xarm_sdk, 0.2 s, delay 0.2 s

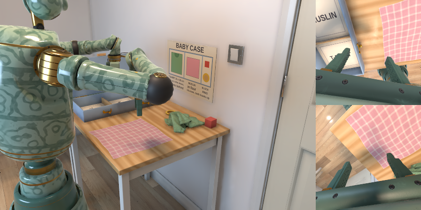R 385 -184 192, 0 0 -100, 42 91 0, 83. L 451 161 212, 0 1 -100, -43 -90 -1, 83. Base. Camera -112 -1049 592, 53 77 -36, 82 -57 0
right.set_servo_cartesian([385.2, -184.0, 192.2, 179.9, -0.1, 155.2])
right.set_gripper_position(641)
left.set_servo_cartesian([450.8, 161.5, 211.9, -179.6, 0.1, -25.3])
left.set_gripper_position(641)
base.move(0.0, 0.0, 0.0)

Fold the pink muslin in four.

right.set_servo_cartesian([393.2, -184.8, 170.2, 179.5, -0.1, 139.6])
right.set_gripper_position(572)
left.set_servo_cartesian([433.2, 112.7, 194.0, -179.6, 0.2, -41.3])
left.set_gripper_position(572)
base.move(0.1, -0.1, 0.0)
